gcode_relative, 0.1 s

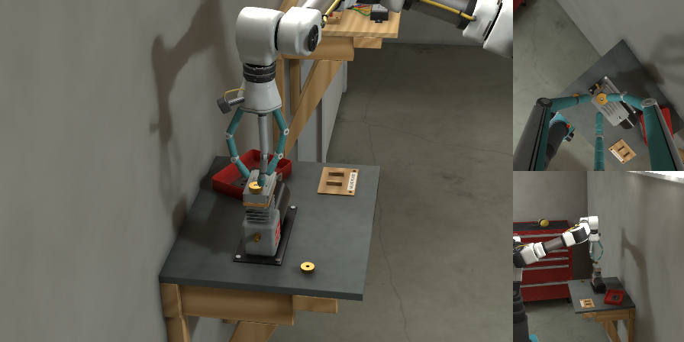R 632 34 1003, 4 1 -100, 18 -98 -1, 36, tips 0 -25 199, 22 12 199, -20 14 199. Base. Camera 567 1456 1832, 4 -87 -50, -100 -3 -4

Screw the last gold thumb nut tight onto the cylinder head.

G91 G1 X-9.9 Y4.0 Z-0.8 A-0.5 B-3.6 C8.9 S37.4
